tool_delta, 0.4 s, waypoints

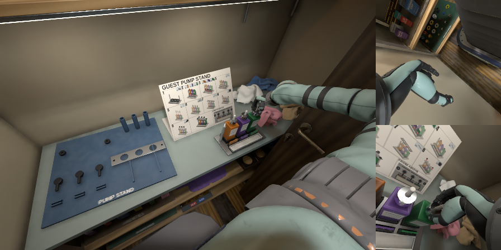R 350 503 559, 0 100 -1, -10 1 100, 26, tips 12 20 104, 20 58 105, 5 59 105. L -289 871 -235, 5 85 -53, 41 -50 -76, 39, tips 13 -4 104, 12 -75 105, 6 -36 62. Base. Head -31 46. Camera 1483, 1 74 67, 100 -2 0

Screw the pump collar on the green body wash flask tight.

R499501500499500530485t504525491i498486496m499488496 L500500500500500500501i500500500m500500500 B500500500
